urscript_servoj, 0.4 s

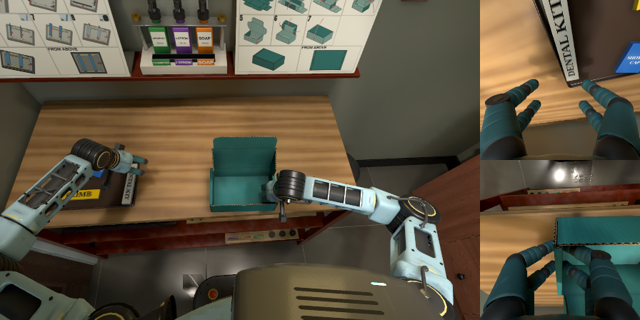R joints 55 41 -77 121 -132 91 167, 416 -108 836, 26 -1 -97, 3 100 0, 3, tips 18 -11 128, 19 8 129, -19 8 129, -19 -11 130. L joints 72 72 -85 97 80 -56 -82, 538 361 860, 36 -12 -93, 32 95 0, 62, tips 18 39 131, 19 -39 131, -19 -39 131, -19 39 131. Torso joints 676. Base. Camera 125 76 1637, 47 -9 -88, -7 -100 6
servoj([0.9660, 0.7183, -1.3418, 2.1106, -2.3039, 1.5838, 2.9142]) # right
rq_move(249) # right
set_thumb([0.018, -0.011, 0.128]) # right
set_index([0.019, 0.008, 0.129]) # right
set_middle([-0.019, 0.008, 0.129]) # right
set_ring([-0.019, -0.011, 0.130]) # right
servoj([1.2484, 1.2538, -1.4830, 1.6892, 1.3880, -0.9841, -1.4332]) # left
rq_move(114) # left
set_thumb([0.018, 0.039, 0.131]) # left
set_index([0.019, -0.039, 0.131]) # left
set_middle([-0.019, -0.039, 0.131]) # left
set_ring([-0.019, 0.039, 0.131]) # left
set_torso([0.676])
set_base([0.000, 0.000, 0.0000])

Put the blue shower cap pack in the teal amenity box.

servoj([0.9642, 0.7255, -1.3407, 2.1177, -2.3042, 1.5813, 2.9148]) # right
rq_move(255) # right
set_thumb([0.018, 0.012, 0.114]) # right
set_index([0.019, -0.028, 0.100]) # right
set_middle([-0.019, -0.029, 0.099]) # right
set_ring([-0.019, 0.028, 0.098]) # right
servoj([1.2500, 1.2564, -1.4826, 1.6977, 1.3838, -0.9866, -1.4269]) # left
set_index([0.019, -0.039, 0.130]) # left
set_base([0.025, 0.095, 0.0039])
